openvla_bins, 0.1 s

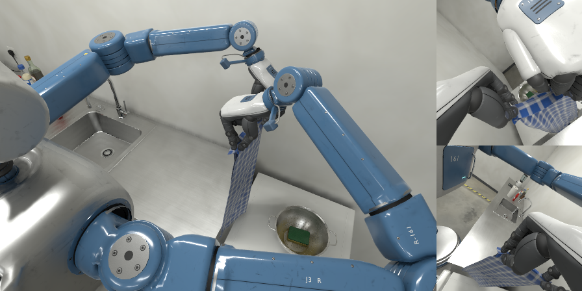R 53 -7 756, -4 68 73, -84 -42 35, 0, tips 19 46 176, 32 64 176, 4 65 176, -14 61 79, -31 60 72. L 161 -92 840, -3 70 71, -84 -41 36, 0, tips 25 -48 176, 33 -69 178, 8 -66 176, -14 -61 80, -31 -60 72. Camera 1149, 3 -69 -72

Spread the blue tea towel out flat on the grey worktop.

128 128 128 128 128 128 0 128 128 128 128 128 128 128 128 128 128 128 128 128 128 128 128 128 128 128 128 128 0 128 128 128 128 128 128 128 128 128 128 128 128 128 128 128
